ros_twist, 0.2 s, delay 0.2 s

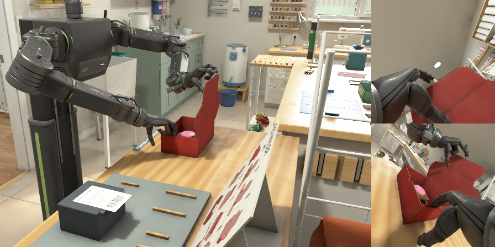R 485 -133 70, 24 25 -94, 66 67 34, 70, tips 13 -2 104, 20 81 106, 5 82 105, -9 33 55, -18 33 50. L 604 32 245, 86 -40 -31, -28 13 -95, 81, tips 12 9 103, 20 -88 105, 5 -88 105, -8 -33 56, -18 -32 50. Base. Camera 943 -1160 535, -32 88 -34, 94 35 2

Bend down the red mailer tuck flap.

right_twist: {linear: {x: 0.002, y: 0.000, z: -0.001}, angular: {x: 0.00, y: 0.00, z: 0.00}}
right_gripper: {position: 0.069}
right_thumb: {thumb_x: 0.000, thumb_y: 0.000, thumb_z: 0.000}
right_index: {index_x: 0.000, index_y: 0.000, index_z: 0.000}
right_middle: {middle_x: 0.002, middle_y: -0.009, middle_z: 0.003}
right_ring: {ring_x: 0.000, ring_y: 0.000, ring_z: 0.000}
right_little: {little_x: 0.000, little_y: 0.000, little_z: 0.000}
left_twist: {linear: {x: -0.067, y: -0.002, z: -0.071}, angular: {x: 0.00, y: 0.00, z: 0.00}}
left_gripper: {position: 0.081}
left_thumb: {thumb_x: 0.000, thumb_y: 0.000, thumb_z: 0.000}
left_index: {index_x: 0.000, index_y: 0.000, index_z: 0.000}
left_middle: {middle_x: 0.000, middle_y: 0.000, middle_z: 0.000}
left_ring: {ring_x: 0.000, ring_y: 0.000, ring_z: 0.000}
left_little: {little_x: 0.000, little_y: 0.000, little_z: 0.000}
cmd_vel: {linear: {x: 0.000, y: 0.000}, angular: {z: 0.00}}
